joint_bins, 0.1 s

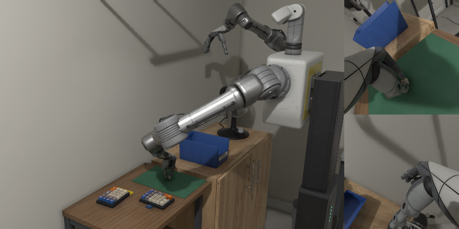R joints 76 77 -35 135 83 -101 76, 536 -256 1382, 0 0 -100, 100 -6 0, 104, tips 9 -10 133, 25 112 135, 7 113 135, -11 113 131. L joints 44 51 -71 96 95 -46 -57, 541 183 828, 0 0 -100, 9 100 0, 4, tips 16 -35 134, 17 -63 136, 7 -47 73, -11 -45 65. Torso joints 860. Base. Camera -365 1536 1647, 52 -80 -30, -83 -55 1

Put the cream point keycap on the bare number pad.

128 128 128 128 128 128 128 255 128 128 128 128 128 128 128 128 128 128 128 128 126 133 128 136 119 135 147 0 128 128 128 128 128 128 128 128 128 128 128 128 128 128 128 128
